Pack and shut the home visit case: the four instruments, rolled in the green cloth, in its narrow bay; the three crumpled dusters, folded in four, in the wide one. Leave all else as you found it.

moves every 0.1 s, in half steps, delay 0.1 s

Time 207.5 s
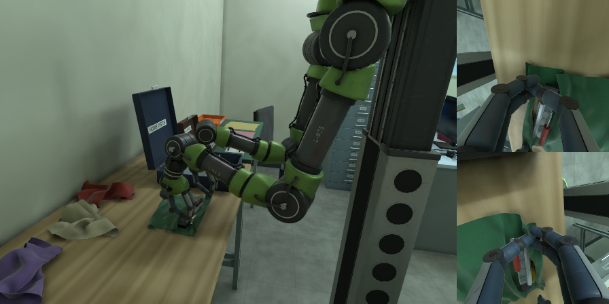C518 R486621496538592488587460471000t500493644i512504646m488502646e563580506 L472621449538592488413540528000t500500641i512502644m488503644e540579411

R478504503495500485500 L477502505495502483500t500483490i500514492m500512493
R478504503495500485500 L477504505495502485500
R480506502493500485500 L478504505495502485500t500484490
R482504502493500485500 L481504506496500487500t500487493i500511494m500510495
R484504501496500487500 L483502505496500487500t500492495i500506496m500505497
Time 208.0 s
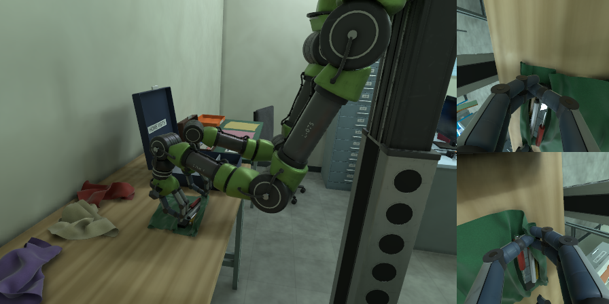C518 R482622497548586484582449472000t500493644i512504646m488502646e554578506 L467622450548586484418551527000t500500642i512501644m488502644e530575416

R488502502497500490500 L487502504497500490500t500497498i500503498m500502499
R492500501498500494500 L490500501t500501500i500499500m500498500
Lt500505501i500497501m500496501
L500500500499500498500i500497501m500496501
Lt500505501
